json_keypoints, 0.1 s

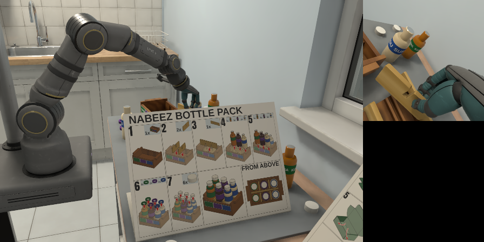R 555 173 137, 0 -2 -100, 94 33 -1, 3, tips 13 31 104, 18 46 105, 4 46 105. Base. Camera 219 -839 540, 26 88 -39, 96 -28 2
{"arm": {"points": [555.0, 174.7, 256.5, 544.3, 168.8, 136.6, 565.6, 176.3, 136.5], "thumb": [13.4, 30.8, 104.1], "index": [18.3, 45.7, 105.0], "middle": [4.4, 46.3, 104.9]}, "base": [0.0, 0.0, 0.000]}

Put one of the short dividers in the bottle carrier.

{"arm": {"points": [541.9, 216.1, 274.1, 535.4, 206.2, 154.2, 550.9, 218.9, 154.0], "thumb": [15.7, 50.2, 95.8], "index": [16.8, 34.1, 100.0], "middle": [3.4, 40.3, 101.6]}, "base": [-0.1, -0.1, 0.000]}
